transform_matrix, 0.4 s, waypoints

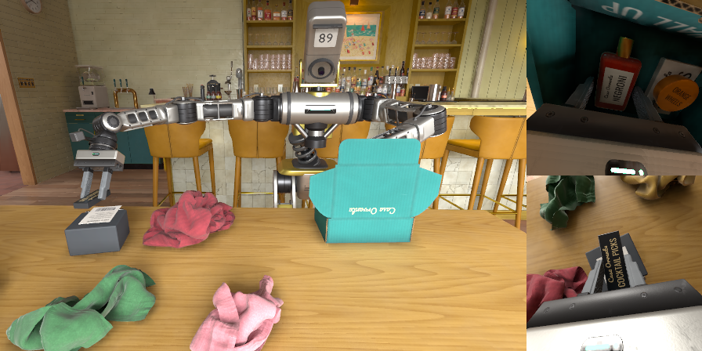R 499 -665 140, 56 -1 -83, -2 -100 0, 36. L 447 33 18, 0 0 -100, -3 100 0, 69. Base. Camera 1204 -210 402, -96 0 -28, 0 100 0
right matrix: 0.830 -0.019 0.558 0.499 -0.016 -1.000 -0.010 -0.665 0.558 0.000 -0.830 0.140; gripper: 0.036
left matrix: -1.000 -0.026 0.000 0.447 -0.026 1.000 0.000 0.033 0.000 0.000 -1.000 0.018; gripper: 0.069
base: 0.000 0.000 0.000

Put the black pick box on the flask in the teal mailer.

right matrix: 0.830 -0.015 0.557 0.496 -0.013 -1.000 -0.008 -0.639 0.557 -0.001 -0.830 0.140; gripper: 0.033
left matrix: -1.000 -0.011 0.002 0.447 -0.011 1.000 0.000 0.033 -0.002 0.000 -1.000 0.029; gripper: 0.070
